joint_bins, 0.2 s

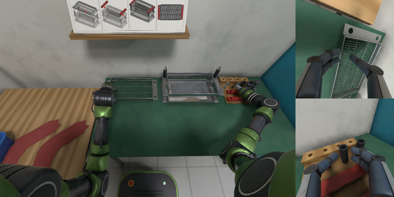R joints 47 26 70 70 -70 28, 671 -631 852, 86 -35 -37, -38 -93 0, 31, tips 0 -25 146, 12 23 146, -12 23 146. L joints -5 1 121 -14 -61 -167, 585 213 853, 38 5 -93, 91 14 38, 22, tips 0 20 146, 12 -18 147, -12 -19 146. Torso joints 514. Base. Head 0 55. Camera 106 -2 1509, 57 0 -82, 0 -100 0

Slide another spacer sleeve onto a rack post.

127 131 122 129 130 126 64 128 128 128 128 128 128 128 128 128 128 128 128 128 128 128 45 128 128 128 128 128 128 128 128 128 128 128 128 128 128 128
